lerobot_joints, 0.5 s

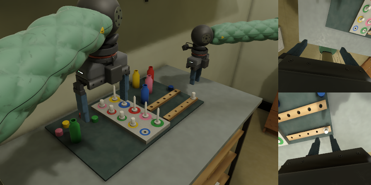R joints 105 65 -102 119 -84 88 -126, 664 -341 122, 0 1 -100, -2 -100 -1, 33. L joints 118 57 -95 123 -67 97 -113, 595 237 303, 0 0 -100, 0 -100 0, 110. Torso joints 587. Base. Camera 236 523 610, 57 -64 -51, -74 -67 1
{"right_j1.pos": 105.2, "right_j2.pos": 65.0, "right_j3.pos": -102.5, "right_j4.pos": 118.7, "right_j5.pos": -84.0, "right_j6.pos": 87.6, "right_j7.pos": -126.2, "right_grip.pos": 30, "left_j1.pos": 117.9, "left_j2.pos": 57.2, "left_j3.pos": -94.8, "left_j4.pos": 122.8, "left_j5.pos": -67.4, "left_j6.pos": 97.3, "left_j7.pos": -113.5, "left_grip.pos": 100, "t1.pos": 587.3, "forward.pos": 0.0, "left.pos": 0.0, "turn_left.pos": 0.0}

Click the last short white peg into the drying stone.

{"right_j1.pos": 100.2, "right_j2.pos": 65.6, "right_j3.pos": -105.3, "right_j4.pos": 118.9, "right_j5.pos": -89.5, "right_j6.pos": 82.4, "right_j7.pos": -126.4, "right_grip.pos": 30, "left_j1.pos": 117.9, "left_j2.pos": 57.2, "left_j3.pos": -94.9, "left_j4.pos": 122.9, "left_j5.pos": -67.5, "left_j6.pos": 97.3, "left_j7.pos": -113.4, "left_grip.pos": 100, "t1.pos": 588.5, "forward.pos": 0.0, "left.pos": 0.0, "turn_left.pos": 0.0}
